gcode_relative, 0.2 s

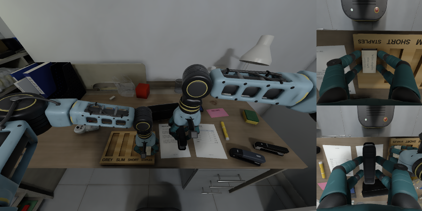R 373 -90 189, 0 1 -100, 1 100 1, 21, tips 18 -18 131, 19 19 131, -19 20 131, -19 -19 131. L 383 53 35, -1 0 -100, 0 100 0, 35, tips 19 25 131, 19 -25 131, -19 -25 131, -19 25 131. Base. Head 0 42. Camera 137 0 543, 74 0 -67, 0 -100 0

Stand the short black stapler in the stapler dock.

T1 G91 G1 X0.0 Y0.0 Z0.0 A0.0 B0.0 C0.0 S6.3
T2 G91 G1 X0.0 Y0.0 Z0.0 A0.0 B0.0 C0.0 S35.1
